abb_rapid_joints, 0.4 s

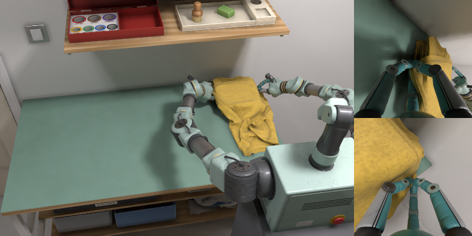R joints 82 19 -118 42 -23 16 -149, 804 -134 801, 69 47 -56, 53 -84 -5, 0, tips 0 -10 148, 5 4 148, -6 5 148. L joints 68 22 -65 47 -104 47 -39, 783 131 820, 59 -51 -62, 52 -34 78, 0, tips 0 6 147, 5 -2 147, -8 -6 148. Torso joints 285. Base. Camera -551 503 1993, 70 -11 -70, -14 -99 1
T_ROB_R: MoveAbsJ [82.3,18.8,-118.0,42.4,-23.5,15.8,-149.3], vmax, fine, tool0;
T_ROB_R: g_MoveTo 0.0;
T_ROB_R: Set_thumb [0.0,-9.9,148.2];
T_ROB_R: Set_index [4.5,4.3,148.0];
T_ROB_R: Set_middle [-5.5,5.4,148.3];
T_ROB_L: MoveAbsJ [68.4,21.7,-64.6,46.9,-104.3,47.2,-38.8], vmax, fine, tool0;
T_ROB_L: g_MoveTo 0.0;
T_ROB_L: Set_thumb [0.0,6.1,147.5];
T_ROB_L: Set_index [5.3,-2.4,147.2];
T_ROB_L: Set_middle [-8.2,-6.0,148.0];
Set_torso [285.1];
Set_base [0.0,0.0,0.0];

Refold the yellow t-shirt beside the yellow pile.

T_ROB_R: MoveAbsJ [83.4,19.7,-118.6,44.2,-23.2,14.9,-147.9], vmax, fine, tool0;
T_ROB_R: g_MoveTo 39.1;
T_ROB_R: Set_thumb [0.0,19.3,128.4];
T_ROB_R: Set_index [-27.1,-16.0,117.4];
T_ROB_R: Set_middle [28.1,-16.0,117.5];
T_ROB_L: MoveAbsJ [68.8,22.5,-65.2,48.8,-105.5,46.6,-38.4], vmax, fine, tool0;
T_ROB_L: g_MoveTo 37.7;
T_ROB_L: Set_thumb [0.0,-21.2,127.9];
T_ROB_L: Set_index [-25.7,14.9,118.2];
T_ROB_L: Set_middle [25.6,15.1,118.2];
